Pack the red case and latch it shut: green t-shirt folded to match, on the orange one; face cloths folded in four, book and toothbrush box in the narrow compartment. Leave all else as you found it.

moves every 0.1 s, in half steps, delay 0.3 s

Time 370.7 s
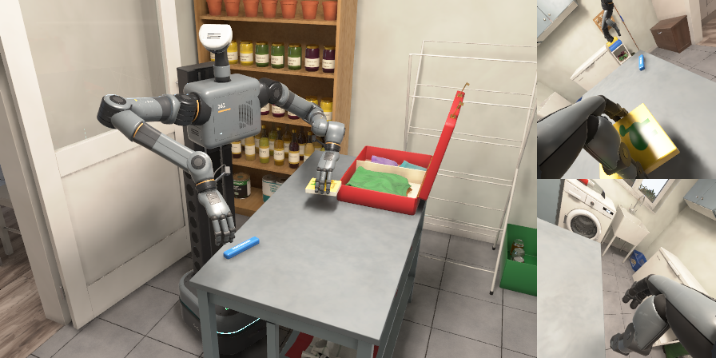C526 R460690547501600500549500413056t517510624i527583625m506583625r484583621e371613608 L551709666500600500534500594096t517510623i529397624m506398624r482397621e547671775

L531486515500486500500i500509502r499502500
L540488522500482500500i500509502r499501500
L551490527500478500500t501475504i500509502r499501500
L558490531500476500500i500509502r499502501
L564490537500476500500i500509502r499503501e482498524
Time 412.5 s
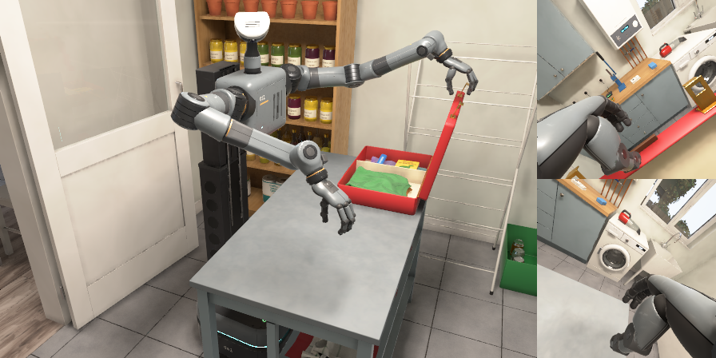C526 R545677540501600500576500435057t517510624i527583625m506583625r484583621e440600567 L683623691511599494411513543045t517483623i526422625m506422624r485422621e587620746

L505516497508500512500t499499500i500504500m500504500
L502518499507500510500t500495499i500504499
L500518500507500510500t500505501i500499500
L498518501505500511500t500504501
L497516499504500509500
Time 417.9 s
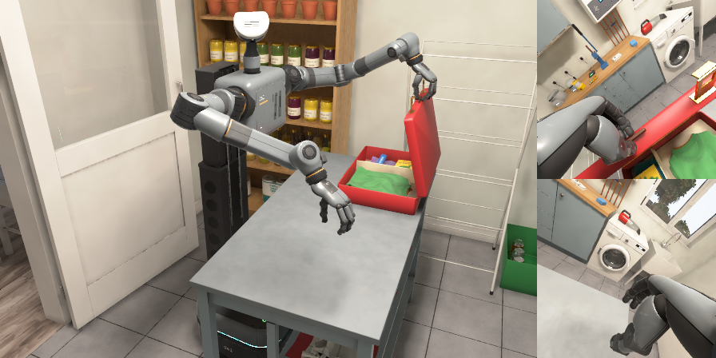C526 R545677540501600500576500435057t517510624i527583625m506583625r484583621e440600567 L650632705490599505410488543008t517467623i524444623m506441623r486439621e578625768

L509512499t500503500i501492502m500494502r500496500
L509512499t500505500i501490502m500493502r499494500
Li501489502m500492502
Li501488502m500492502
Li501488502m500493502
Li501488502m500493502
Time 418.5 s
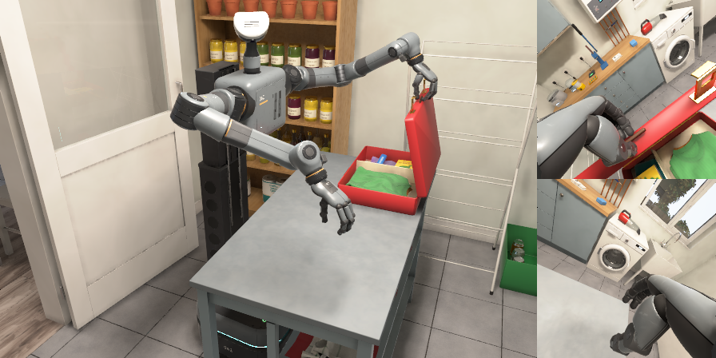C526 R545677540501600500576500435057t517510624i527583625m506583625r484583621e440600567 L651632705490599505410488543013t517470624i525442623m506439623r486436621e578625768

Lt500502500i501487502m500492502r500498500
L506518498i501487502m500492502
L504520500i501488502
L501522502i501489502
L498524504499500503500
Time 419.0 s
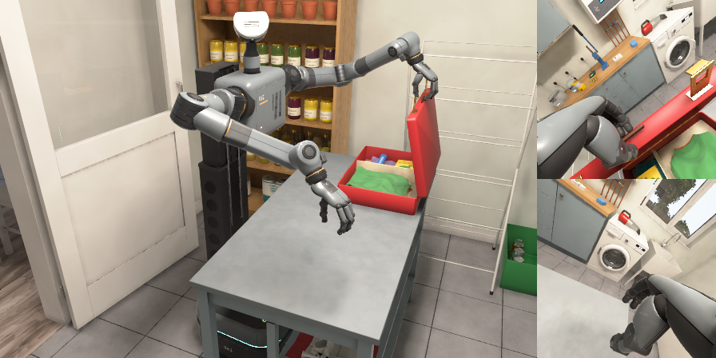C526 R544677540501600500576500435057t517510624i527583625m506583625r484583621e440600567 L651631705490599505410489543022t517473624i525435623m506433624r486433621e578625768

L492528505i501490502
L490528507499500503500m500498501
hold
L504526500
Li501490503m500499502
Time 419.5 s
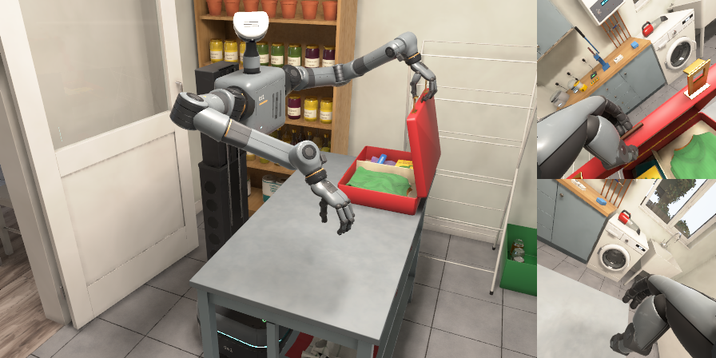C526 R544677540501600500576500435057t517510624i527583625m506583625r484583621e440600567 L649632706492600504410491543027t517474624i525432624m506430624r485432621e576625770

hold
L506524498501500502500t500499500i500497502m500502501r500501500
L506524498497500495500i500499500m500502500
L506522498493500490500i500501500r500504500
L504516500491502487500t500499500i500498500m500501500r500502500
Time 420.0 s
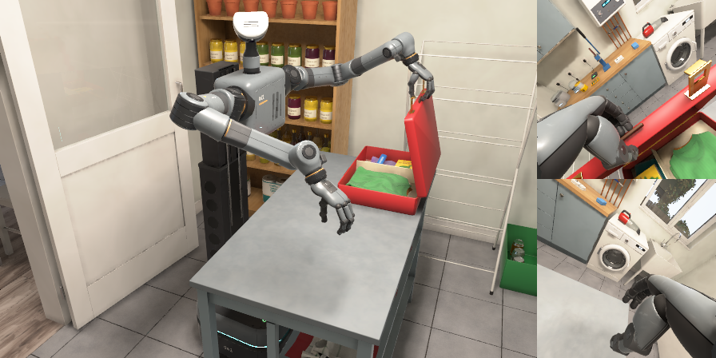C526 R544677540501600500576499435057t517510624i527583625m506583625r484583621e440600567 L648632706493600504410492542026t517474624i525433625m506431625r485432621e575625772

L503512501492500484500t500499500i500497501r500502500
L501510502492500484500t500494499i500500501m500501500
L501506502492500484500t501489497i500503499m500502499r501506500
L503504501489500483500t501483495i500506498m500504499
L503502501490500485500t501486496i500506498m500504499r500501500
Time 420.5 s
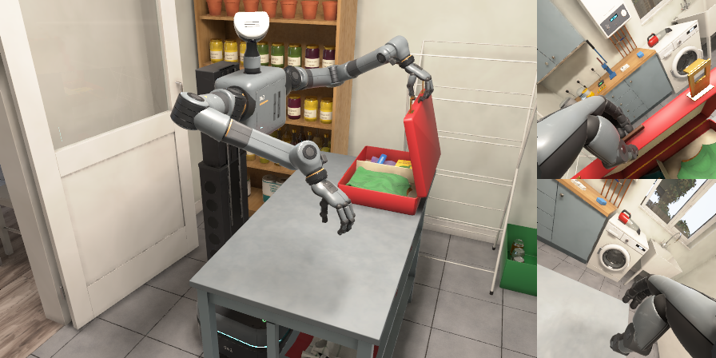C526 R545677540501600500576500435057t517510624i527583625m506583625r484583621e440600567 L648633706505600498410506543020t517473624i525438624m506436624r486434621e570628777

Lt501492498i500503500r500503500
Lt499510503i500494502m500499501r500497500
L500500500t499513503i501493502m500498501
Lt499514503i501493502m500497501
Lt500504501i500498501
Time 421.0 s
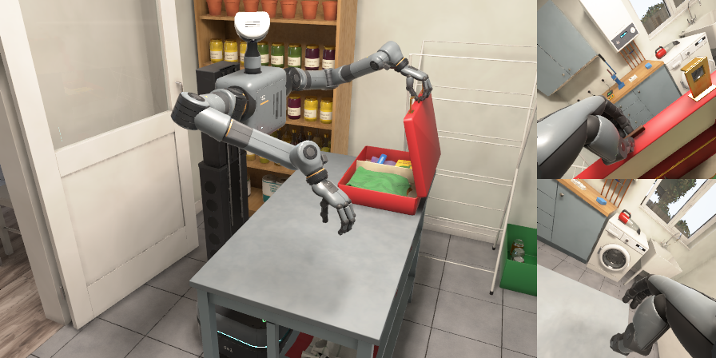C526 R545677540501600500576500435057t517510624i527583625m506583625r484583621e440600567 L649633706518598491412520542004t517461621i525442623m506438624r486439621e566632782

Lt500499500i500501500
Lt500496499
hold
L497500502t500499499i500499499m500499500r500498500
L490504507i500499500
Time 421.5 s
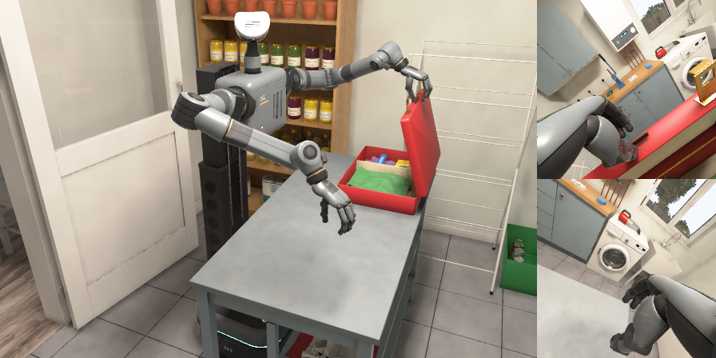C526 R545677540501600500576500435057t517510624i527583625m506583625r484583621e440600567 L649633706518598491412520542021t517473624i525435625m506436624r486436621e566632782

L480506510499500503500t500503500i500497500m500497500r500497500
L475510514499502506500
L473512513499502506500t500504501i500497500m500496500r500496500
L471514514496502505500
L468516516494504506500t500504500i500497500m500497500r500497500
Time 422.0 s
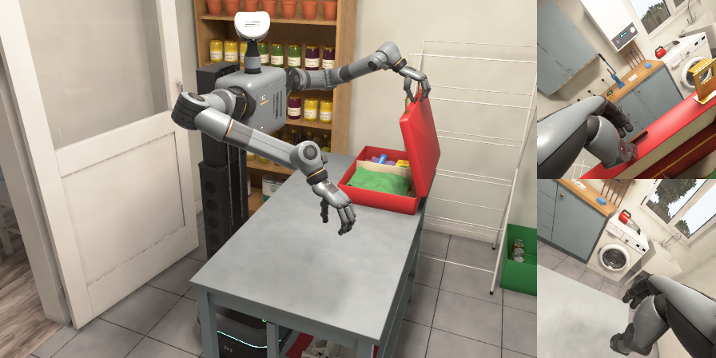C526 R545678540500600500576500435057t517510624i527583625m506583625r484583621e440600567 L647634707518598491411520542021t517472623i525434625m506435624r486434621e564633783

L467520519495506508500r500498500
L465522520495508510500t501504500i500497500m500497500r500497500
L461524521492508510500
L460528519491510508500t500502500i500498500
L460530519491512508500
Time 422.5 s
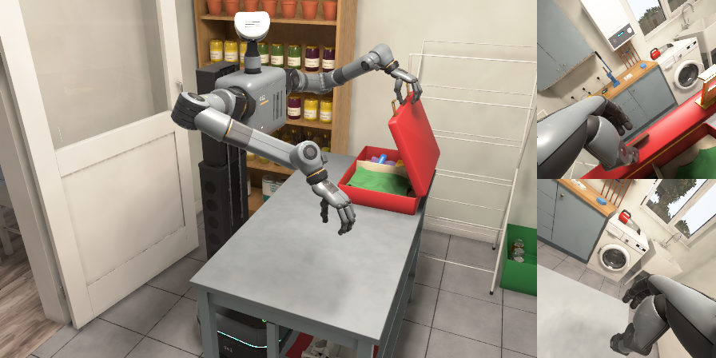C526 R545677540501600500576500435057t517510624i527583625m506583625r484583621e440600567 L638638711512598487412517544031t517478624i526430625m506430625r485430621e557639787

L460530519490514507500t500500499i500499500m500499500r500499500
L463530519489514505500t500499499i500499500
L464528518491514504500t500498499
L467526515491512504500
L472524511492512503500t500498500i500499500m500499500r500499500
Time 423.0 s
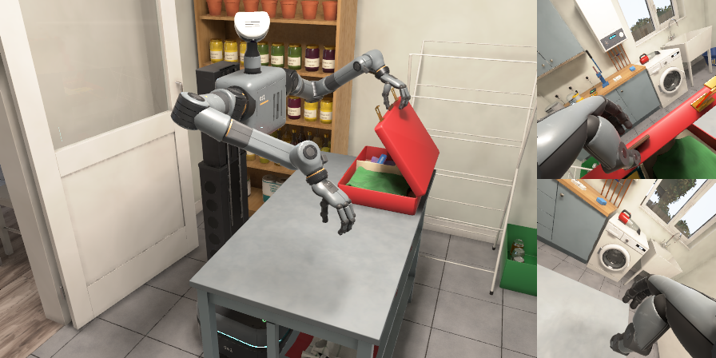C526 R545677540501600500576500435057t517510624i527583625m506583625r484583621e440600567 L627645716503597478416515552038t517482624i526428625m506428625r485427621e547650789

L474524512494512502500
L476522511494510502500
L479520509493510500500t500498500
L484516508494508499500t500497500
L491510504
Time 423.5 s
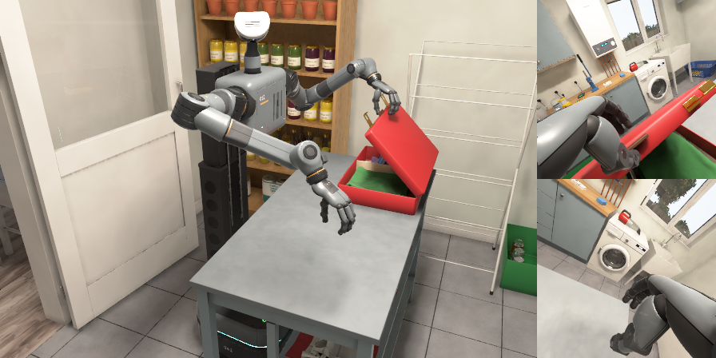C526 R545677540501600500576500435057t517510624i527583625m506583625r484583621e440600567 L618652720498595470422518560039t517482623i526426625m506426625r485426621e536660789

hold
hold
L492508503496504498500t500497500
L484518508492510495500
L478522510491510494500
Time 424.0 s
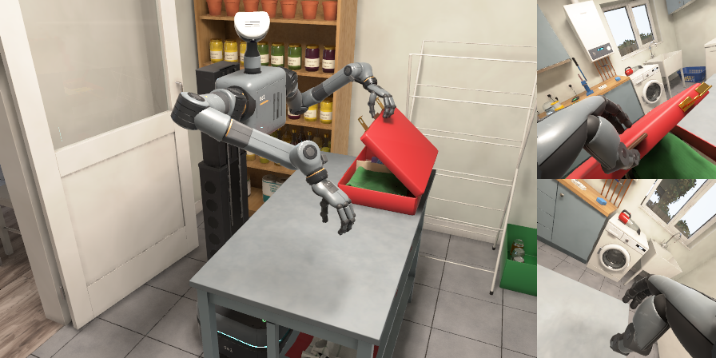C526 R545677540501600500576500435057t517510624i527583625m506583625r484583621e440600567 L614656721497594466425521563038t517481623i526426625m506426625r485426621e531663788

L476524511491508494500
L477526512491508494500
L479528511492506491500t500498500
L478530510493504490500
L476532511493504490500
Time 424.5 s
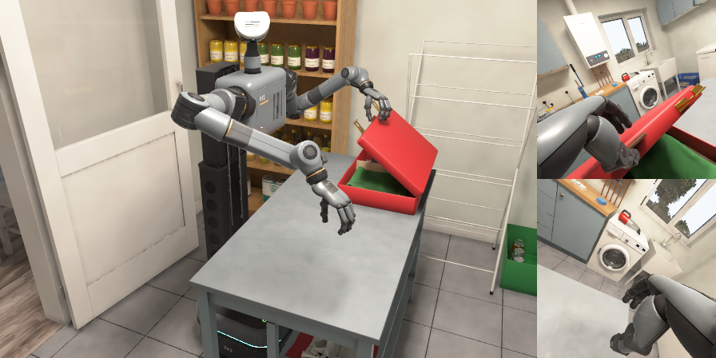C526 R545677540501600500576500435057t517510624i527583625m506583625r484583621e440600567 L610660723499592461430527566037t517480624i526426625m506426625r485426621e523668787

L475534514493504490500
L477534512494502487500
L478536510494500487500
L478538510494500487500
L479538511494502487500
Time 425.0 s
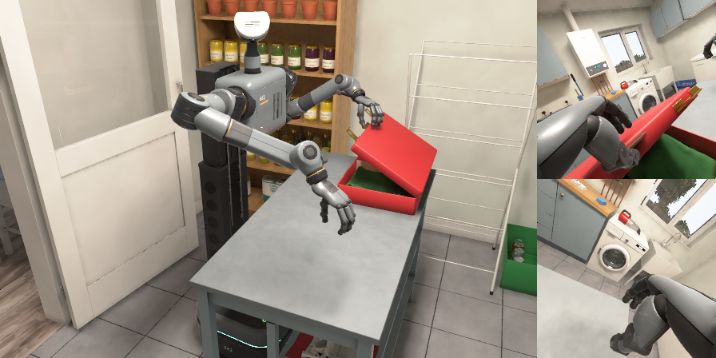C526 R545677540501600500576500435057t517510624i527583625m506583625r484583621e440600567 L604669726505589454436538567037t517480624i526426625m506426625r485426621e509674782

L480538510494502487500
L482538509495500489500
L484538508497500488500
L484540508497500488500
L485538507496500491500
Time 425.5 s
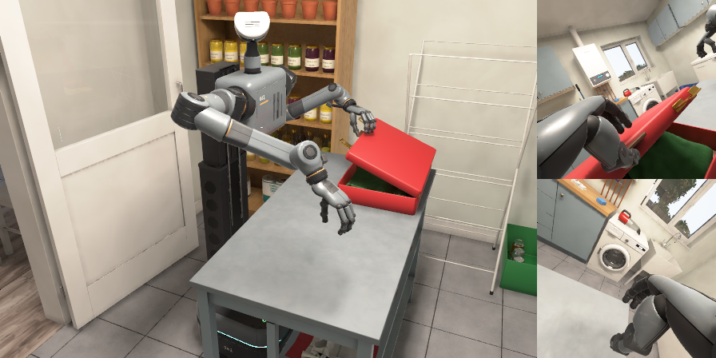C526 R545677540501600500576500435057t517510624i527583625m506583625r484583621e440600567 L598679728516585450443549565037t517480624i526426625m506426625r485426621e494677775

L492524503498500494500
L498508501
Lt499498499
hold
L500500500t499499499
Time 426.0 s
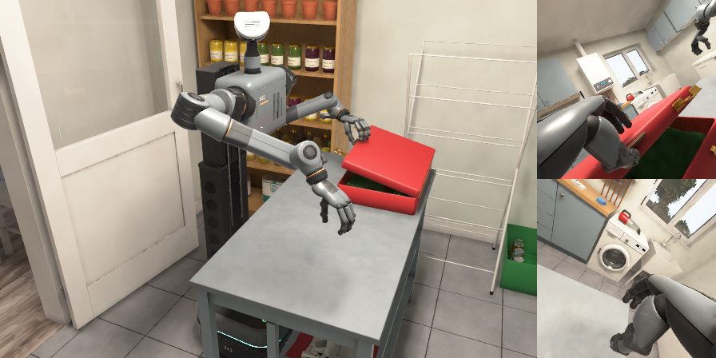C526 R545677540501600500576500435057t517510624i527583625m506583625r484583621e440600567 L594688730524581447448557563037t517480624i526426625m506426625r485426621e485678768

L497514502498502497500e490492507
L492530505496500491500i500499500m500499500r500499500e479486509
L490536507495500489500e476490499
L492534505495500489500t499498500e482494498
L492532503496500491500e487492501
L492528503497500492500e489494502
